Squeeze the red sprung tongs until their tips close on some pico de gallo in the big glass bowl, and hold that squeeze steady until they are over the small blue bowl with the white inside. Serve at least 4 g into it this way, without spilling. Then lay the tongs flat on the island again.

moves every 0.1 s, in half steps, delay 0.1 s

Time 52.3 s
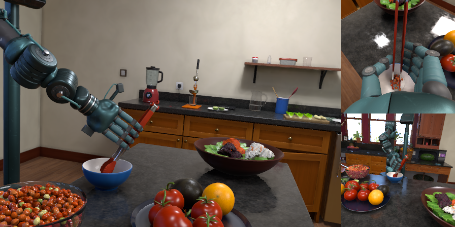C509 R470554480570559541550500414022t500479644i535520645m512519646r488518646l465517646

hold
Ri500498500
Rt500504500
hold
hold
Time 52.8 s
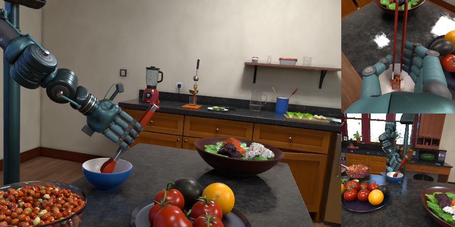C509 R470554480570559541550500414022t500479644i535520646m512519646r488518646l465517646

Rt500504499
hold
hold
Rt500503498i500499499
hold
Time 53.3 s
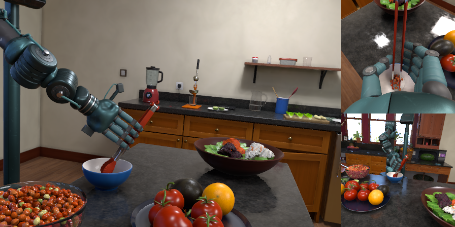C509 R470554480570559541550500414022t500479645i535520646m512519646r488518646l465517646

Rl500499499
hold
hold
Rl500499500
Rt500504499m500499499
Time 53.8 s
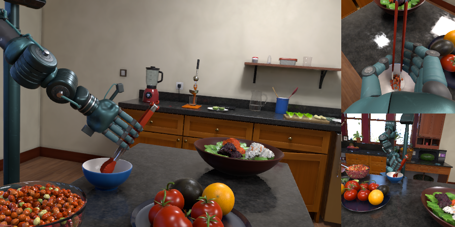C509 R470554480570559541550500414022t500478644i535520645m512519646r488518646l465518646

Ri500499500r500499499
hold
hold
hold
Rm500498500
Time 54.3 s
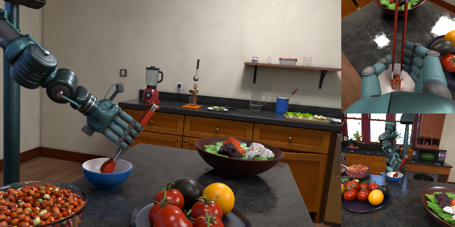C509 R470554480570559541550500414023t500478644i535521645m512520645r488519645l465518646

hold
hold
Rr500498500
Rt500505499i500498500
R502496501
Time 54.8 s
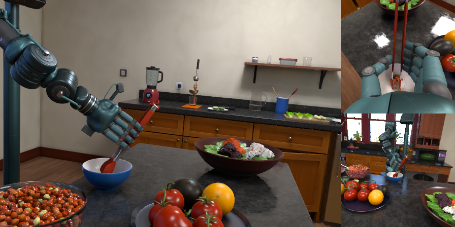C509 R470554480570559541550500414023t500478644i535521646m512520646r488519646l465518646

R505480504
R515464504l500498500
R533454498496504507500
R549458491493508515500
R561468483489514522500
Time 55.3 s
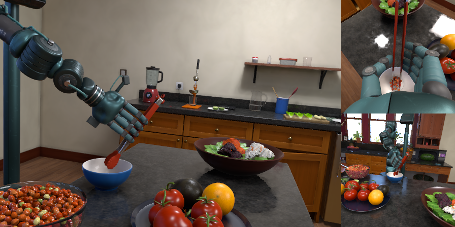C509 R474547480569562539549500413022t500479644i535520646m512519646r488519646l465518647

R565484481487518525500t500504499
R560494487487520528500i500498499l500498499
R549502497488522527500
R541508507488524527500m500497499
R532512518491526526500
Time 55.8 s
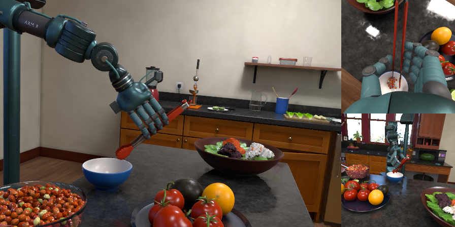C509 R489545477557580521534501406022t500479644i535520645m512519646r488518646l465517646

R522516526493528528500
R517520532494528526500l500499499
R511526540495528525500m500498500
R506528546497528523500t500503499
R502530554498530524500i500499500
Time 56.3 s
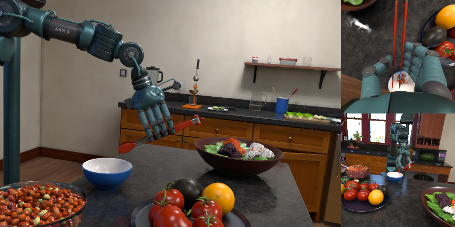C509 R493551485539592504509501400022t500479644i535520645m512519646r488518646l465518646

R499534561499530523500
R495536566501530521500l500499500
R493538572502532523500
R492540576503532521500r500499499
R491542580505532519500
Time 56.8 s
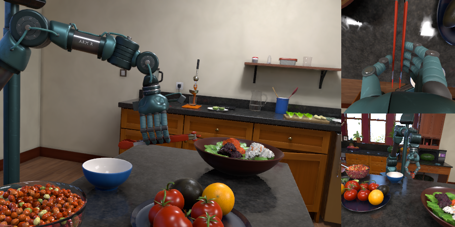C509 R492560501519598497481500402022t500478644i535520646m512519646r488518646l465518646

R488542586504534517500
R489542589506534515500l500498500
R489542595507534514500m500498499
R491544593507534514500
R492544592507532511500i500499499
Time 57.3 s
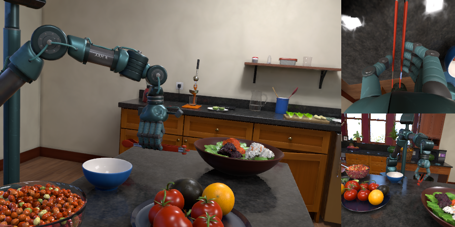C509 R489571525504600498452500412023t500478644i535520646m512519646r488519645l465518647

R494542580505528507500
R496544561505522504500t500504499
R498544540503514503500r500498500l500498499
R500540516
R499532504
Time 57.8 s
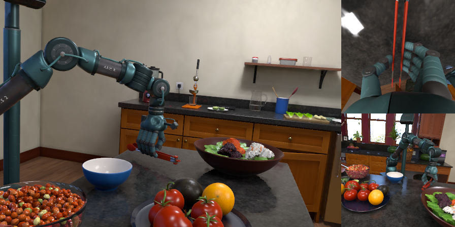C509 R487583541499600500436500423023t500478644i535520645m512519646r488519646l465517646

R500526500
R500520500i500499500
hold
hold
Ri500498500
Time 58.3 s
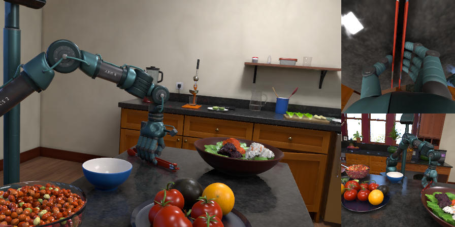C509 R487588541499600501436500423022t500478644i535521645m512519646r488518646l465517646

Rl500499499
hold
hold
R500500500l500499500
Ri500499500m500499499r500499499l500500501
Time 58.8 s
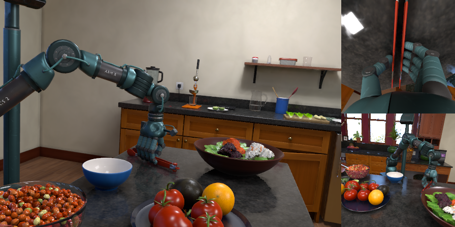C509 R487588541499600501436500423022t500478644i535520646m512519646r488518646l465517646

Rt500499499i500504500m500504500r500504500l500506500
Rt500494499i500510500m500509500r500510500l500511500
Rt500489500i500514501m500514501r500514501l500514500
Rt500485500i500517501m500517500r500517500l500517500
Rt500482499m500517500r500519500l500519499
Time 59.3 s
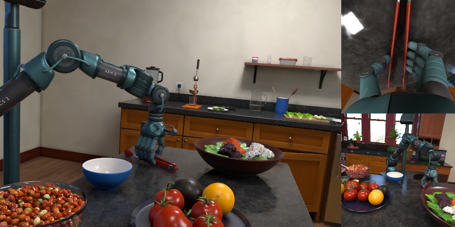C509 R487588541499600501436500423041t500471644i535531646m512530646r488530646l465530647

Rt500483499i500510500m500510500r500513500
Rt500491500i500504500m500504500r500505500l500505500
Rr500499500l500499500
Rt500500501i500499500m500499500l500497501
Rr500498500
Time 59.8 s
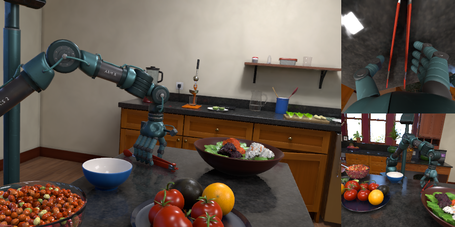C509 R487588541499600501436500423068t500456644i535542647m512542646r488543646l465543646

hold
Rl500499500
hold
hold
hold
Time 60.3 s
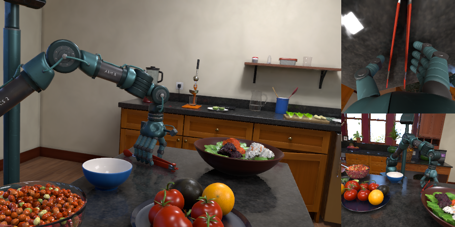C509 R487588541499600501436500423067t500457645i535541647m512541646r488542646l465541647

R500482500
R500464500
R500442500
R500434500
R500430500
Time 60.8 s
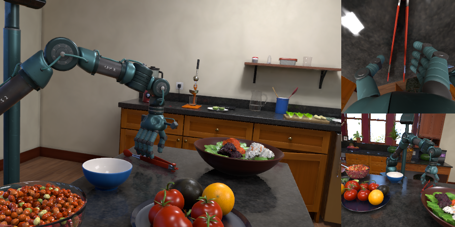C509 R487579541499600501436500423067t500457645i535541647m512541646r488542646l465541647

R500436500
R500446500
R500462500
R500480500
hold
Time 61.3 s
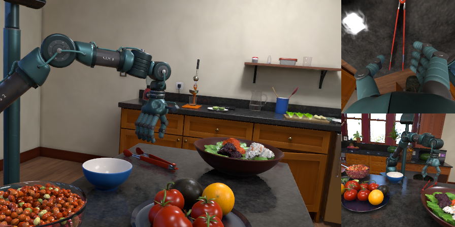C509 R487566541499600501436500423067t500457645i535541647m512541646r488542646l465541647

hold
hold
hold
hold
hold
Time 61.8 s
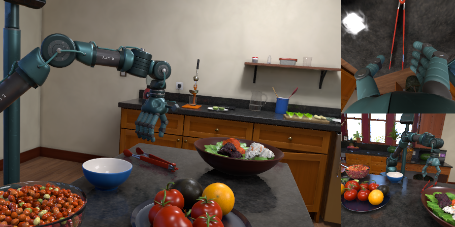C509 R487565541499600501436500423067t500457645i535541647m512541646r488542646l465541647

hold
hold
hold
hold
hold
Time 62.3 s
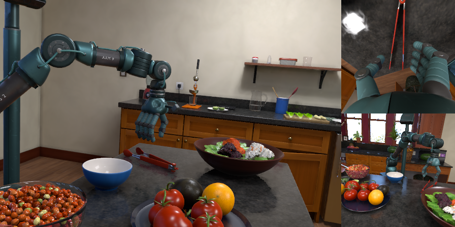C509 R487565541499600501436500423067t500457645i535541647m512541646r488542646l465541647

hold
hold
hold
hold
hold
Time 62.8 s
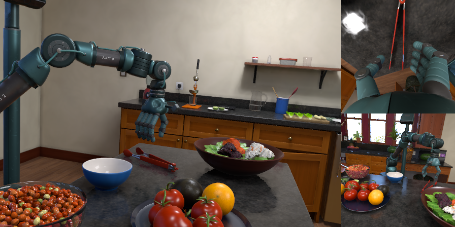C509 R487565541499600501436500423067t500457645i535541647m512541646r488542646l465541646

done
